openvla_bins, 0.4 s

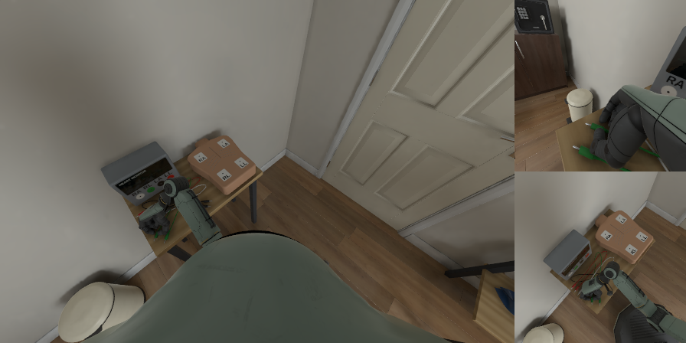R -427 268 734, 0 91 41, -99 -5 10, 4, tips 23 40 129, 24 73 130, 8 52 90, -14 48 80. Base. Camera 749, 0 -60 -80

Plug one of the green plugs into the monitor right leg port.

130 129 129 128 126 129 1 128 128 128 129 121 129 128 128 128 128 128 128 128 128 128
